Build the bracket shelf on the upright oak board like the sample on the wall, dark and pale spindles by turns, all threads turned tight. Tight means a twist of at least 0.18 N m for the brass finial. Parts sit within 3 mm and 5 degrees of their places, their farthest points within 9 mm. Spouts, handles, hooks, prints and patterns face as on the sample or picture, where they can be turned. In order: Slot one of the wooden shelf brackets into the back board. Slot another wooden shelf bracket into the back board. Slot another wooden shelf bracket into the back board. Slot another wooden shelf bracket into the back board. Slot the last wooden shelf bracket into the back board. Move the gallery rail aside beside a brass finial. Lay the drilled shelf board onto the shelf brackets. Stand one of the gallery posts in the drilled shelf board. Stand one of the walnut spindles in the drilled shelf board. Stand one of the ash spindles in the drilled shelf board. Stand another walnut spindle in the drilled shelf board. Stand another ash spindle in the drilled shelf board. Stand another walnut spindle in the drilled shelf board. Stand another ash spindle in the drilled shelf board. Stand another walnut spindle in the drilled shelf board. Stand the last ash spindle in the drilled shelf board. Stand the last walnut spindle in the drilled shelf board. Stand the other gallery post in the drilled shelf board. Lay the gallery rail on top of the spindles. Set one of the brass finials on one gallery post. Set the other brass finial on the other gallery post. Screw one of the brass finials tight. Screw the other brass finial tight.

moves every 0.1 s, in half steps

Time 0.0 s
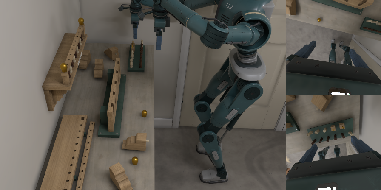C540 R499729666500600500503500600110e563702695 L526685569500600501504499600110e572643511

hold
L500500502
L503502509504498499500
L505506519511496498500
L507508530519492497500
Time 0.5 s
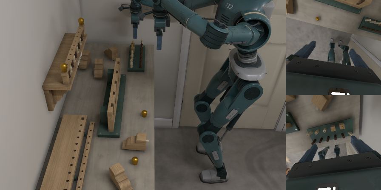C540 R499729666500600500503500600110e563702695 L527685571501600505502495600110e572643511

L512508540525488494500
L516506553532484489500
L520502566539480486500
L522496573544474481500
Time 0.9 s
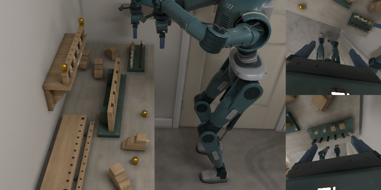C540 R499729666500600500503500600110e563702695 L530686583506596528490473596110e572648509

L525486579549468476500
L525472581554464468500
L523458581557460461500
L518442578560456453500
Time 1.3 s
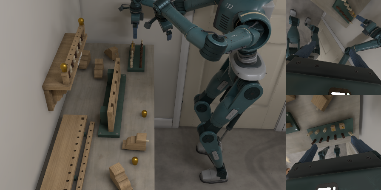C540 R499729666500600500503500600110e563702695 L535681600514575564457446572110e573654506

L513428569564454446500
L501414555566450434500e516548478
L486404536565450424500e515554480
L469402515565450415500
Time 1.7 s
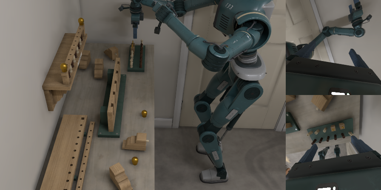C540 R499728666500600500503500600110e563702695 L535663612510530595413456523110e576664502

L454404494566452407500
L440414472567454402500
L423430449568456396500e530546481
L414454431569458390500
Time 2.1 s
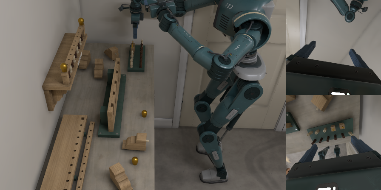C540 R499728666500600499503500600110e563702695 L523644606480484597405526484110e581672498

L410480416571460388500
L412510404571462390500
L417540399569464390500
L429566399569464390500
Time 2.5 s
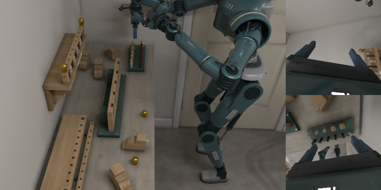C540 R499729666500600500503500600110e563702695 L504646586435475572462593498110e589679494

L449590402566464393500
L471610408564462397500
L492620416559460402500
L511626423554458408500e534504487
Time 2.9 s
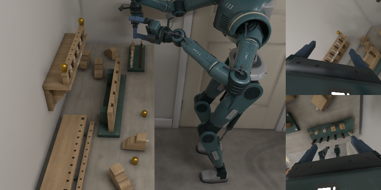C540 R499729666500600500503500600110e563702695 L497668566411509545531585543110e598681490

L529624432545458412500e530506491
L545618438538458419500e528502490
L556606444528458428500e524496492
L565596452523460433500e521496493
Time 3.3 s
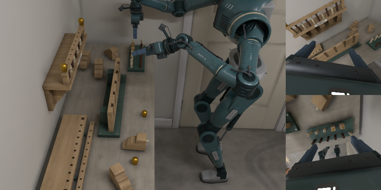C540 R499729666500600500503500600110e563702695 L506694553419551527550540577110e605682488

L570584457518462438500e519498495
L573574463513464443500e515498496
L574560470508468451500e513494496
L569548473505472456500e511496498
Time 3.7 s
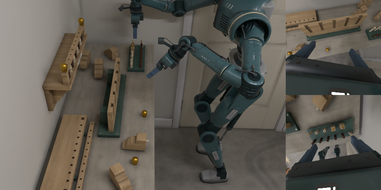C540 R499729666500600500503500600110e563702695 L522710545441579515538511592110e609680487

L562538478504476462500e509494497
L556528483501480468500e507496497
L547522485500484474500e506502499
L534516489499488482500
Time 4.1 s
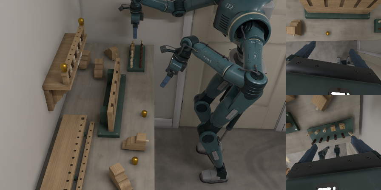C540 R499728666500600499503500600110e563702695 L534717541460591509525501597110e611679486

L524510492500492488500
L513504496499496494500
hold
hold
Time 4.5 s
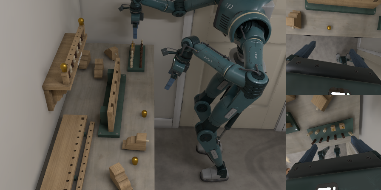C540 R499729666500600500503500600110e563702695 L537718540465593507521500598110e611679486

hold
B501501505
B505505516
B510510531
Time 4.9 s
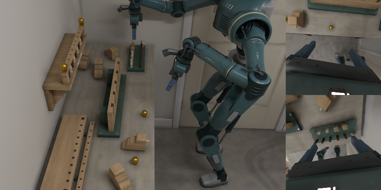C540 R497728661500600499500501600110e561702693 L539718536465593506518501598110e613679485

B514515545
B516518556
B518521565
B520523571
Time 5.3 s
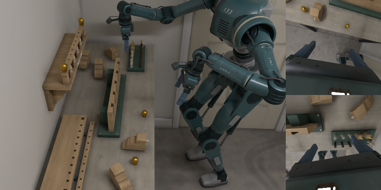C540 R484729627500600499482501598110e543702672 L547718511464593500501500600110e628679475

B521524573
B521524572
B520522568
B518519562
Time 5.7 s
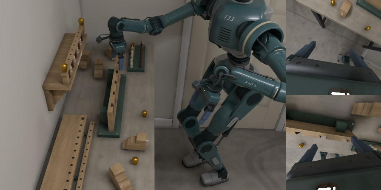C540 R477729583500600500462500592110e525702639 L563718483465593493480500598110e650679465

B515516552
B511513540
B507508526
B503503511
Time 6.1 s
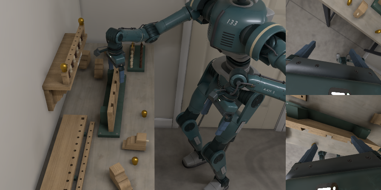C540 R477729562500600500452500588110e518702619 L573718471466593489470500595110e664679462

hold
hold
hold
hold
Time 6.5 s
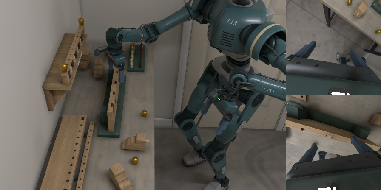C540 R477728562500600500452500588110e518702619 L573718471466593489469500595110e664679462

hold
hold
R500496510500508500460
R501492520498516500460e493498527
R501488533496524499460e489496545
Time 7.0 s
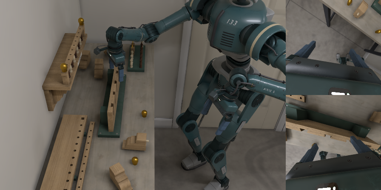C540 R477728564500600499457501590101e517702621 L573718471466593489469500595110e664679462

R499486540496530499460e489494553
R499488544496534499468e494500552
R498488546494536499500e498502550
R496490546494536499500e498502546
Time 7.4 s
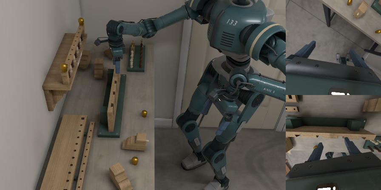C540 R477725573500600495481504598065e515702632 L573718471466593489469500595110e664679462

R495492544496536499500e501500545
R493494543496536497500e499496544
R491496543494536497500e500494549
R491498545494534497500e500492549
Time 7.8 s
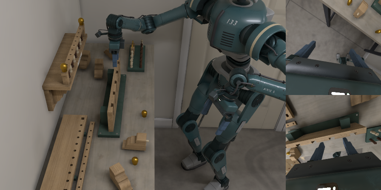C540 R475724582500600492508508599060e515701642 L573718471466593489469500595110e664679462

R489498543494534497500e502488549
R489500543497536495500e502484549
R487504542497536495500e502484547
R485506542494534497500e505486545
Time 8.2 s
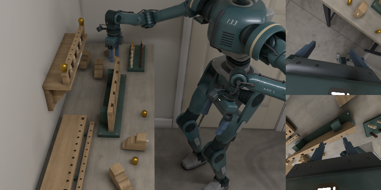C540 R473724592500599489534510593060e516698653 L573718471466593489469500595110e664679462

R483506540494534497500e507486544
R483508540495536495500e507484542
R481510541495536495500e508484540
R479510541495534495500e509488534
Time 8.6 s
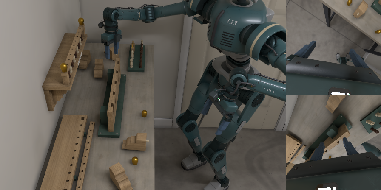C540 R469725601499599485558513581060e517695662 L573718471466593489469500595110e664679462

R479514541495534493500
R479516539495536493500
R477518539497536493500
R475518539497534493500
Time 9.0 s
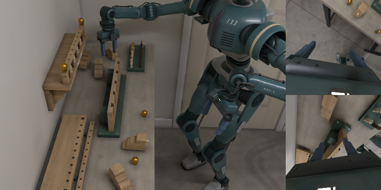C540 R464729609500598482578511562060e519695666 L573718471466593489469500595110e664679462

R473520538495534493500
R473520538495534495500
R473522538497534493500
R471526538497536493500
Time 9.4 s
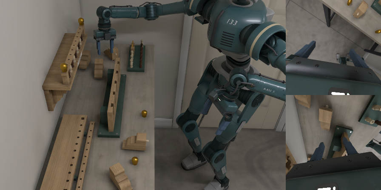C540 R459733617500598479591508540060e521695669 L573718471466593489469500595110e664679462

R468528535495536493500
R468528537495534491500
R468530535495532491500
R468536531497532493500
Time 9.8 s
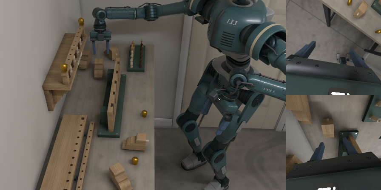C540 R452740625501597475599503514060e520696667 L573718471466593489469500595110e664679462

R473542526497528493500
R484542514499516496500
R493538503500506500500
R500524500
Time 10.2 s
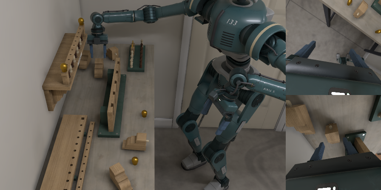C540 R448748629500597474600500501060e520698664 L573718471466593489469500595110e664679462

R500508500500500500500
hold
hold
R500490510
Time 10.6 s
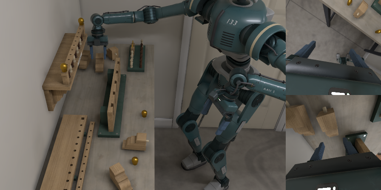C540 R448749629500596474600500501060e520698664 L573718471466593489469500595110e664679462

R500482522
R499484532500498500500
R498494534
R498508522500498500500
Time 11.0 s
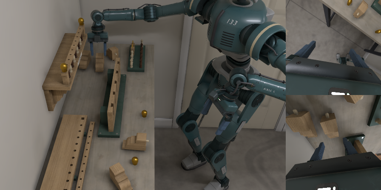C540 R447747635501597474600500502060e520697667 L573718471466593489469500595110e664679462

R501518506
R500514498
R500506498
hold
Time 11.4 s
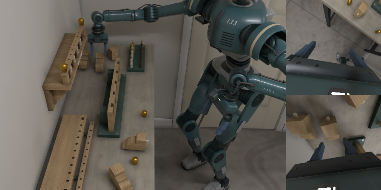C540 R448749635501597474600500502060e520697666 L573718471466593489469500595110e664679462

hold
R500492514
R499484530
R499482542
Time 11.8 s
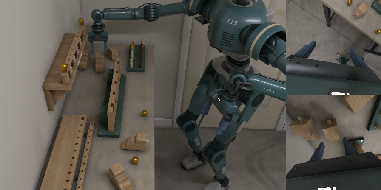C540 R447747639501597474600500502060e521696668 L573718471466593489469500595110e664679462

R499490544
R499506528
R501520508
R500518498
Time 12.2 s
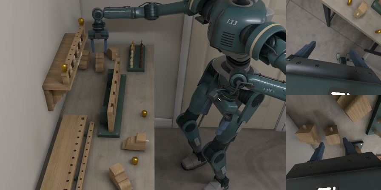C540 R447749644501596474600500502060e521696670 L573718471466593489469500595110e664679462

hold
hold
hold
R501516496
R501532494
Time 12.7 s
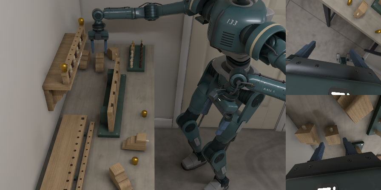C540 R447750644501597474600500502060e521697669 L573718471466593489469500595110e664679462

R501544492
R500546490
R500548488500498500500
R500546488
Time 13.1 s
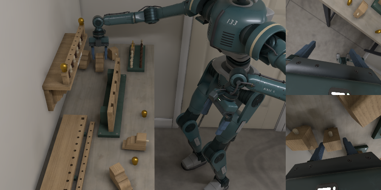C540 R447760642501596474600500503060e521700665 L573718471466593489469500595110e664679462

R500540490
R501532492
R501516496
R500504498
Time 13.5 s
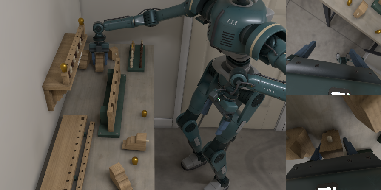C540 R448767640501596474600500503060e521702662 L573718471466593489469500595110e664679462

hold
R500500500500500500460
R500500500500500500460
R500500500500500500460
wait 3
R500500500500500500460
